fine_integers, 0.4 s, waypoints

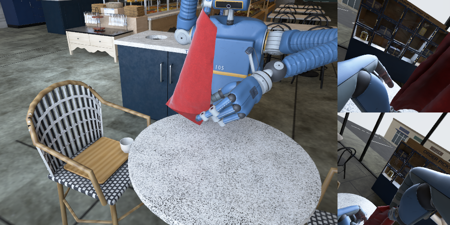R 742 81 1274, 22 8 -97, 91 33 24, 0, tips 26 64 197, 30 89 199, 11 72 101, -19 70 90. L 808 123 932, 21 -82 -53, -97 -24 0, 53, tips 27 -21 198, 27 -129 200, 11 -70 120, -18 -65 107. Camera 1571 354 1345, -79 -39 -48, -45 90 1
74248,8090,127372,17143,24487,2990,0,2598,6450,19737,3008,8853,19925,1111,7223,10106,-1864,6966,9001,80836,12272,93177,18312,-14276,10172,5259,2661,-2108,19795,2658,-12891,19997,1066,-7023,12002,-1835,-6461,10675

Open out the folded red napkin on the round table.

74251,8110,127347,17138,24488,2987,0,2729,7275,19494,3118,8101,19696,1109,7225,10124,-1858,6888,8993,79932,12048,93167,18238,-14367,10148,4125,2672,-2871,19797,2663,-12026,19998,1068,-7023,12013,-1833,-6460,10685
